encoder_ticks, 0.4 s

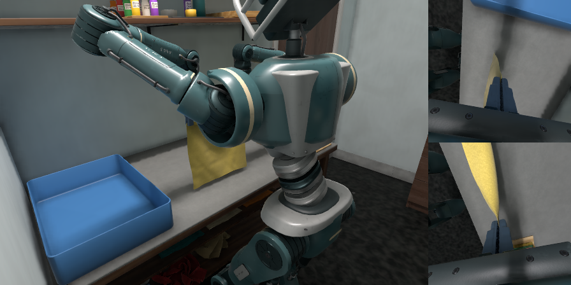R joints 95 38 -76 125 100 -101 -1, 340 -111 287, 6 0 -100, 100 0 6, 2. L joints 136 39 -120 129 -65 70 167, 334 136 284, 7 0 -100, 100 0 7, 2. Torso joints 409. Base. Camera -396 584 570, 73 -55 -40, -61 -79 -4
3130,2479,1180,3475,3185,897,2034,2,3598,2492,680,3519,1306,2847,3951,2,409,0,0,2048

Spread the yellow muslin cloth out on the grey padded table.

3105,2483,1163,3470,3148,912,2018,0,3572,2484,664,3512,1275,2827,3954,0,409,0,0,2048
